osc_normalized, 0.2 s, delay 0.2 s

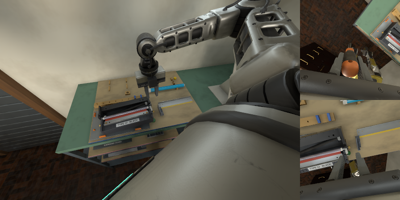R 341 -243 156, -11 -4 -99, -37 -92 8, 30. L 337 250 370, 0 0 -100, 1 -100 0, 33. Base. Head -38 51. Camera 100 -46 500, 50 -38 -78, -61 -79 0

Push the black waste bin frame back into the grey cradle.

[0.012, 0.009, -0.002, 0.000, 0.000, 0.000, 0.45, 0.000, 0.000, 0.000, 0.000, 0.000, 0.000, 0.99, 0.000, 0.000, 0.000, 0.000, 0.000]
